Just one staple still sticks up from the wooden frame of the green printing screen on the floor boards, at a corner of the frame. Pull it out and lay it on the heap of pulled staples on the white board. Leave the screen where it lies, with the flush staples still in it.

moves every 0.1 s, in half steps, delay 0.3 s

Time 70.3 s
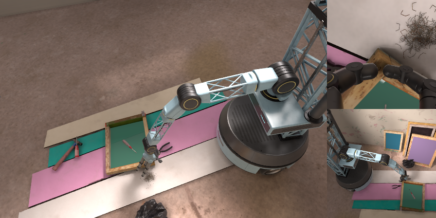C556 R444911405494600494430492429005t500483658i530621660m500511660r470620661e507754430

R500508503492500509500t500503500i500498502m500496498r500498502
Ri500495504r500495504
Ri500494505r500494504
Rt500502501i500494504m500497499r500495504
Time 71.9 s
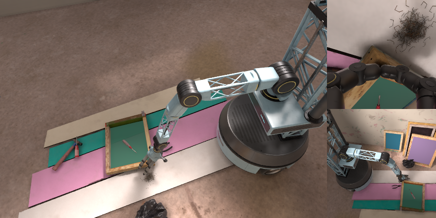C556 R444911405467594486436468430000t500487657i530610669m500506659r470600673e507746429

R497510500498498511500
R496510498498498511500t500501499
R496510498500500510500
R496508498500500510500
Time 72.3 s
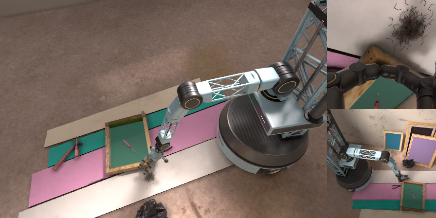C556 R444911405462591486438464430000t500487657i530606671m500507659r470600674e508746425

R497508500498500511500t500501500
R497508500498498511500
R497510500498498511500m500498499
R496510498500500513500t500501500
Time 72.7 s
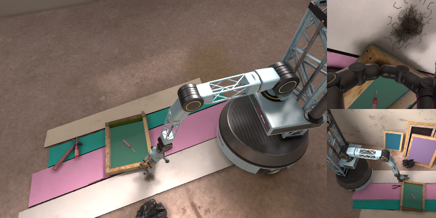C556 R444910405456589487440460430000t500487656i530606671m500506659r470600674e509746421

R498510497500500513500
R498508497498500514500
R499508498499500516500
R498508497500498517500
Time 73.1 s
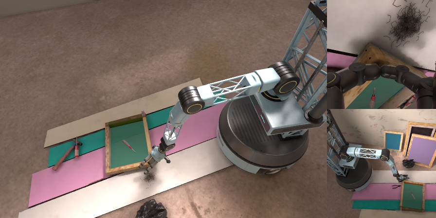C556 R444910405449585486444455430000t500487656i530606671m500507659r470600674e510747417

R498508497500498517500
R496506498499500518500t500500501
R496502498498500514500
R497498500499500506500
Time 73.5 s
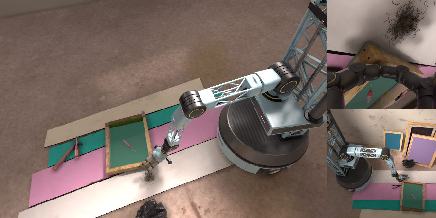C556 R444910405440579486449450430000t500487656i530606671m500507659r470600674e511749412

R494490499499500498500
R497482500500500493500t500499500i500506496m500500499r500503498
R497480500500500493500i500508494r500506497
Ri500508494r500508496
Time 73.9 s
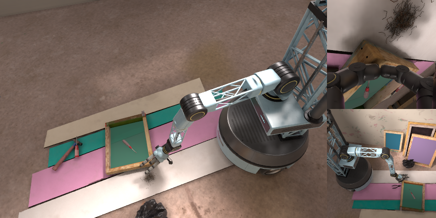C556 R444909405437576486452447430000t500487657i530606671m500507659r470600674e512749410

Rt500501500i500507495m500498499r500507496
Ri500504497m500497499r500500499
Ri500502498r500497502
Ri500499501r500495503
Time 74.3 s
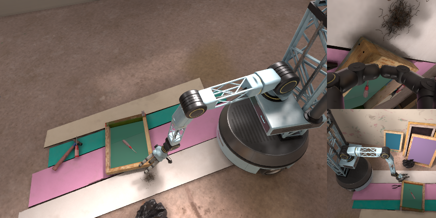C556 R444906404439578486450448430000t500486657i530610669m500507659r470607670e511745412

R498504501i500498501m500499500r500498501
R502504503i500498501r500502499
Ri500500499r500505497
Ri500499500m500499499r500505497
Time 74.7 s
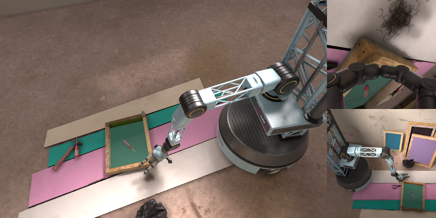C556 R444906404439578485450448430000t500486657i530612667m500507659r470603672e511745412

R497506500r500503498
Rr500502498
Rr500502499
Rm500498499
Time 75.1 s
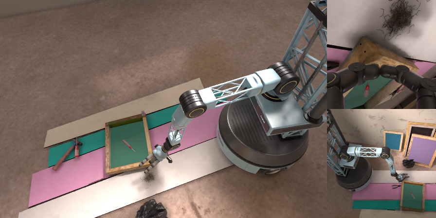C556 R444906405439578485450448430000t500486657i530610668m500507659r470608669e511745412

R499504498t500501500
R495502486500506497500
R490500470501512494500
R483502448501518494500t500502500m500498499
R480508430500522493500
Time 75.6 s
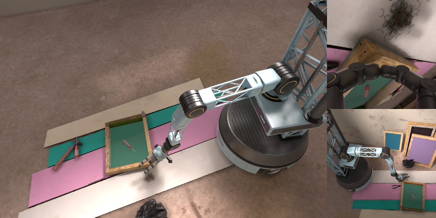C556 R444906404439578486449448431000t500486657i530610668m500507659r470610668e511745411

R476518418500524493500
R476528418500524493500
R481542429498522491500
R484548442497520490500m500497499
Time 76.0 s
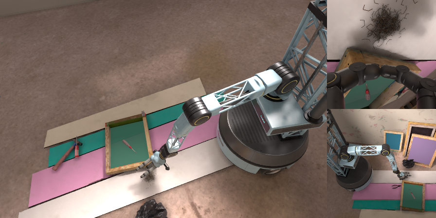C556 R440907392442581495437451440000t500487657i530610668m500507659r470610668e517747396

R488552461496516485500
R491550474496512481500
R493542490495508476500m500498499
R493532498491506474500
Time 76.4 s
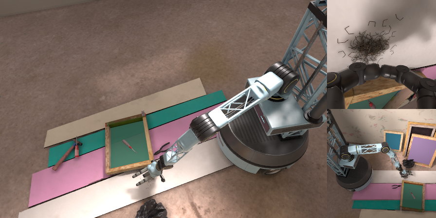C556 R437916380449586501425456451000t500487657i530610668m500507660r470610668e526760382

R494518502493502480500
R494510502
hold
hold
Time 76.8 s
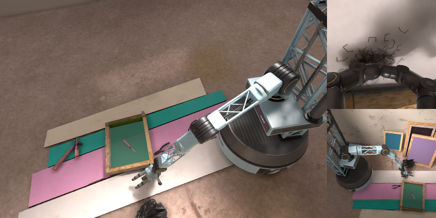C556 R437922379463593499417467456000t500487657i530610668m500507660r470610668e523767388

hold
hold
R494504499t500501500
R493504500
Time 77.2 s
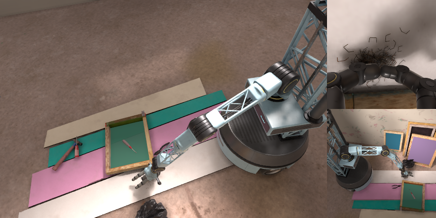C556 R437922379464593498417467456000t500487657i530610668m500507660r470610668e523767389

Rt500501499
hold
hold
hold
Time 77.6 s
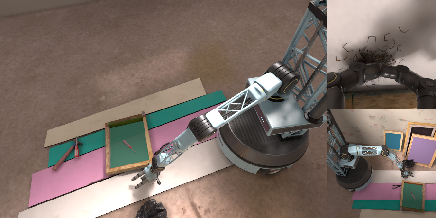C556 R436922379464593498416467456000t500487658i530610668m500507660r470610668e523767389

hold
hold
hold
hold
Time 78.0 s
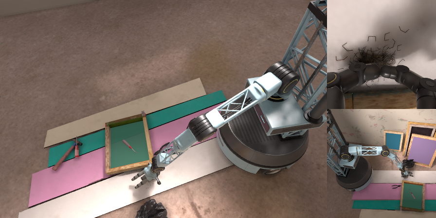C556 R436922379464593498416467456000t500487657i530610668m500507660r470610668e523767389

hold
hold
hold
hold
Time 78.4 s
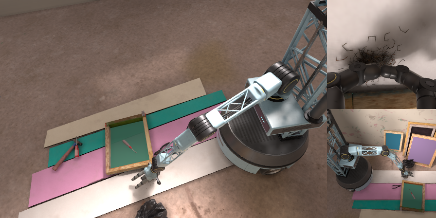C556 R436922379464593498416467456000t500487657i530610668m500507660r470610668e523767389

hold
hold
hold
R496508501490500490500t500499500i500501499m500500499r500501499
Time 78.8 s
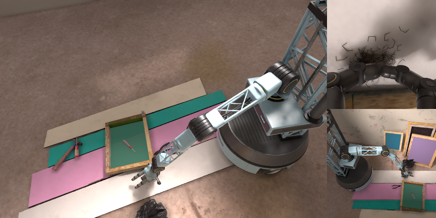C556 R436922379464593498417467456000t500487657i530610668m500507660r470610668e523767389

R495508504480500477500t500495500i500507496m500506500r500506496
R493506508475500474500t500490501i500511492m500513500r500512491
R495506504474498475500t500490501i500512491m500514501r500513490
R500508503472498476500
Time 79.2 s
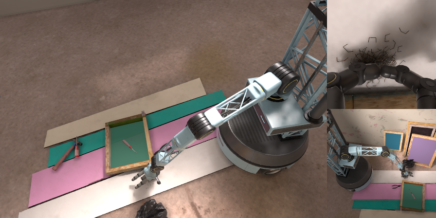C556 R436922379471595493414470458000t500486657i530612667m500508660r470612667e519767398

R500504503472500479500t500496500i500508493
R503498500478500484500t500499500i500505496
R504490499486500491500
R508470497499500496500
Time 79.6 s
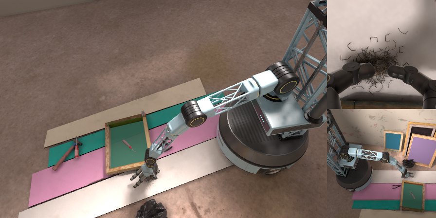C556 R437922379486596475410477462022t500477658i530622660m500521661r470624658e512770417

R512448499513500500500
R515428496524498502500
R517420500530498500500
R513424498533500498500
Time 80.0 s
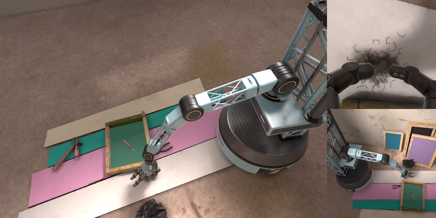C556 R439914379488596474410479462023t500476658i530624657m500522661r470624657e510762418

R510436497532500496500e553390378
R505464496522500496500
hold
hold
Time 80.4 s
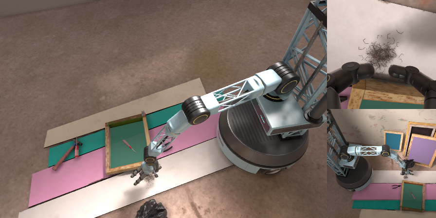C556 R443899379489599493410487458023t500476658i530625657m500522661r470624657e517744397

hold
hold
hold
R499506498
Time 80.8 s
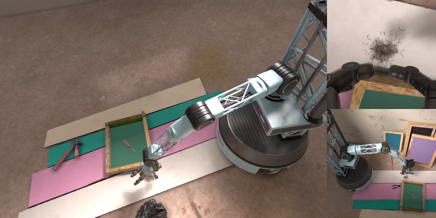C556 R443897379490599498410490457023t500476658i530625657m500522661r470624657e519744393

R499506496
hold
hold
hold
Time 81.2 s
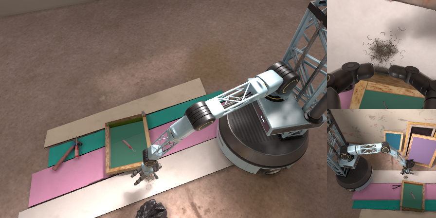C556 R444897379490599498410490457023t500476658i530625657m500522661r470624657e519744393

R497504500
hold
hold
hold
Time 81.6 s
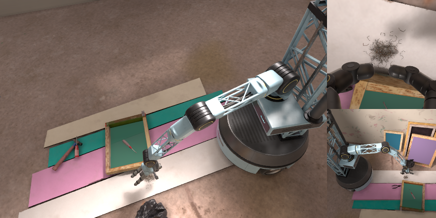C556 R444897379490599498410490457023t500476658i530625657m500522661r470624657e519744393

hold
hold
hold
hold
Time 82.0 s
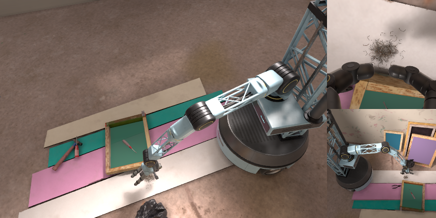C556 R444897379490599498410490457023t500476658i530625657m500522661r470624657e519744393

hold
hold
hold
hold
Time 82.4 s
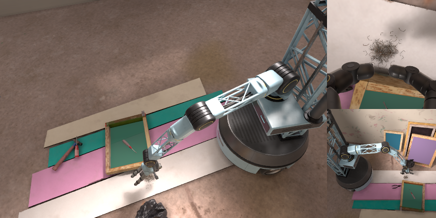C556 R444897379490599498410490457023t500476658i530625657m500522661r470624657e519744393

hold
hold
hold
hold
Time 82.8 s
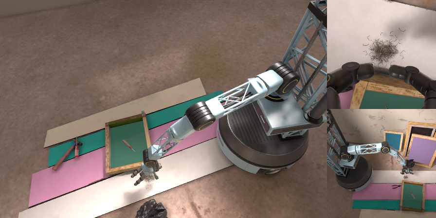C556 R444897379490599498410490457023t500476658i530625657m500522661r470624657e519744393

hold
hold
hold
hold
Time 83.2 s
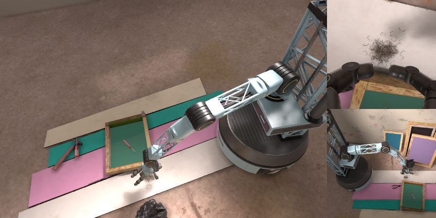C556 R444897379490599498410490457023t500476658i530625657m500522661r470624657e519744393

hold
hold
hold
hold
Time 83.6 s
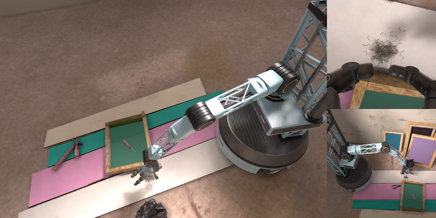C556 R444897379490599498410490457023t500476658i530625657m500522661r470624657e519744393

hold
hold
hold
hold
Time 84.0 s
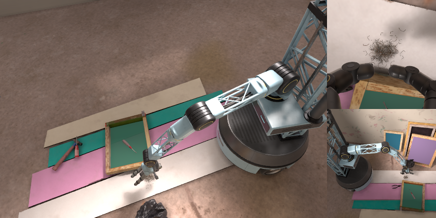C556 R444897379490599498410490457023t500476658i530625657m500522661r470624657e519744393

hold
hold
hold
hold
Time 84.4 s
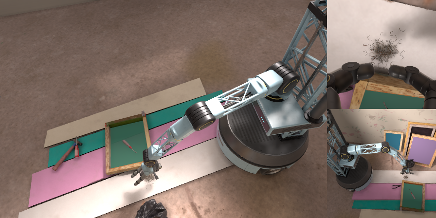C556 R444897379490599498410490457023t500476658i530625657m500522661r470624657e519744393

hold
hold
hold
hold
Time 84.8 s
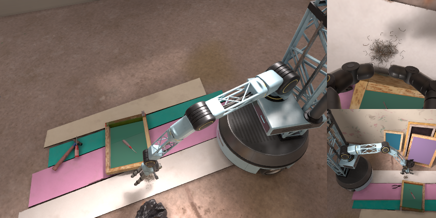C556 R444897379490599498410490457023t500476658i530625657m500522661r470624657e519744393

hold
hold
hold
hold
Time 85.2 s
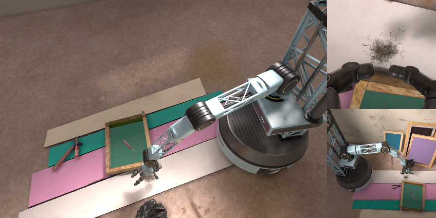C556 R444897379490599498410490457023t500476658i530625657m500522661r470624657e519744393

hold
hold
hold
hold
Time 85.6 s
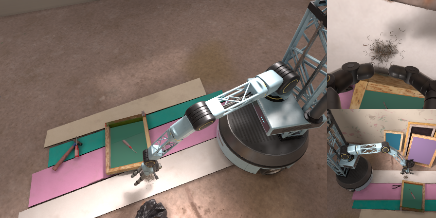C556 R444897379490599498410490457023t500476658i530625657m500522661r470624657e519744393

hold
hold
hold
hold
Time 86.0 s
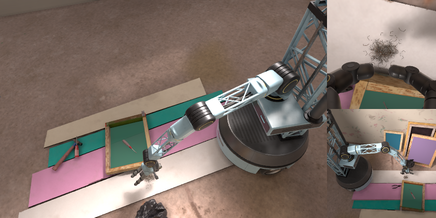C556 R444897379490599498410490457023t500476658i530625657m500522661r470624657e519744393

hold
hold
hold
hold
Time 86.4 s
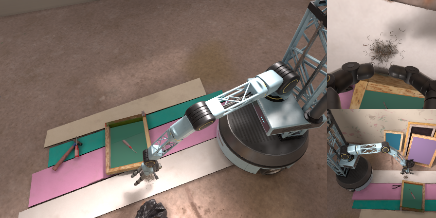C556 R444897379490599498410490457023t500476658i530625657m500522661r470624657e519744393

hold
hold
hold
hold
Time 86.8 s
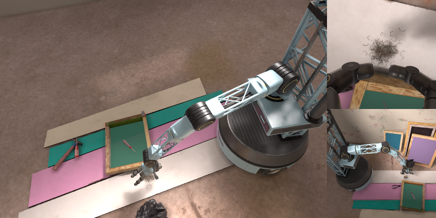C556 R444897379490599498410490457023t500476658i530625657m500522661r470624657e519744393

hold
hold
hold
hold
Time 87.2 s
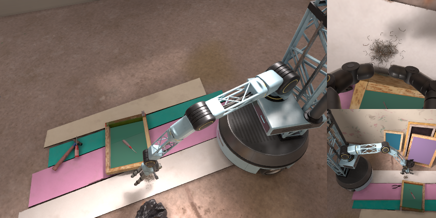C556 R444897379490599498410490457023t500476658i530625657m500522661r470624657e519744393

hold
hold
hold
hold
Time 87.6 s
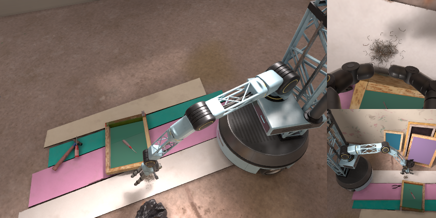C556 R444897379490599498410490457023t500476658i530625657m500522661r470624657e519744393

hold
hold
hold
hold
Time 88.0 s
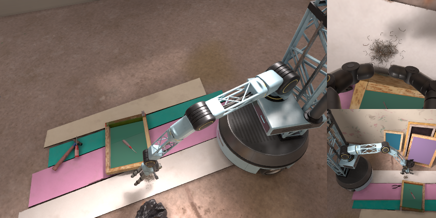C556 R444897379490599498410490457023t500476658i530625657m500522661r470624657e519744393

hold
hold
hold
hold
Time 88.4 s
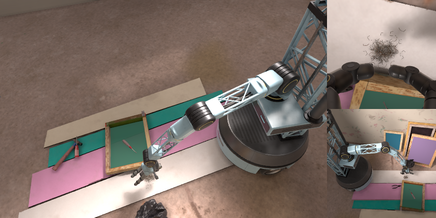C556 R444897379490599498410490457023t500476658i530625657m500522661r470624657e519744393

hold
hold
hold
hold
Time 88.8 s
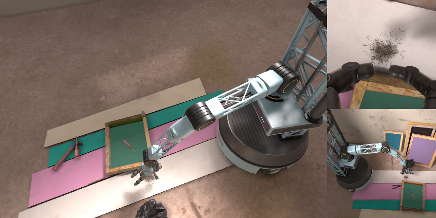C556 R444897379490599498410490457023t500476658i530625657m500522661r470624657e519744393

hold
hold
hold
hold
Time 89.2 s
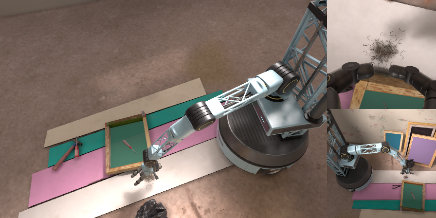C556 R444897379490599498410490457023t500476658i530625657m500522661r470624657e519744393

done
